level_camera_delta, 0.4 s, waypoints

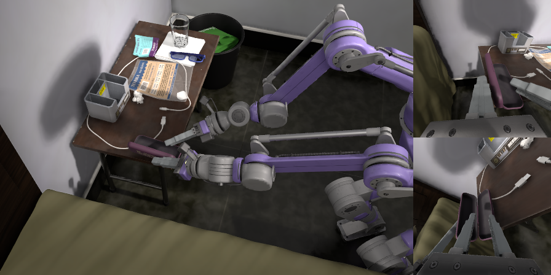R -100 1150 804, -89 43 -15, 29 79 55, 32. L -139 1133 721, -81 45 38, 37 -13 92, 0. Camera 1194, 1 81 58, 100 -1 0

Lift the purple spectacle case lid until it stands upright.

R506484491468510468484 L500500500
